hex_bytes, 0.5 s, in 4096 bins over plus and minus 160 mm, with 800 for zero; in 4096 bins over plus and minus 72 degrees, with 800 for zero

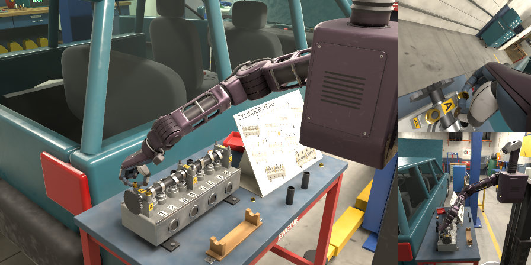R -169 587 923, -1 100 0, -98 -1 18, 5, tips 14 25 90, 16 48 92, 5 37 56, -8 35 50, -18 34 45. Base. Camera 1559, 1 41 91, 100 -2 0

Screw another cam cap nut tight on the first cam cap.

734763805800800800E7E7FB81B8017F08408028007F28338028078137FD80080E801800801
